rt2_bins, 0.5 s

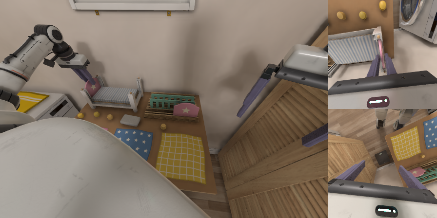R 431 -61 253, 0 0 -100, 0 100 0, 128. L 310 737 129, 22 13 -97, -53 85 0, 20. Base. Head 38 45. Camera 134 50 476, 55 43 -71, 62 -79 0

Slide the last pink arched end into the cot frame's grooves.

0 128 128 128 128 128 128 0 128 127 155 128 128 128 215 128 128 128 128 128
